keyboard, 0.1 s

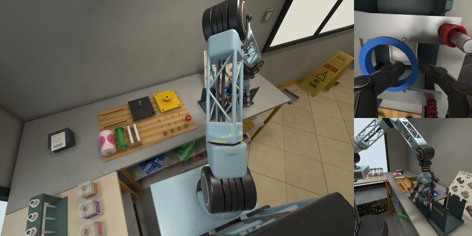R 404 748 772, -6 99 12, 40 14 -91, 27, tips 0 -26 176, 30 123 158, 0 25 178, -30 124 158. Base. Head -19 53. Camera 888, 0 80 60, 100 0 0

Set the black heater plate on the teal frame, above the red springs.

> r1
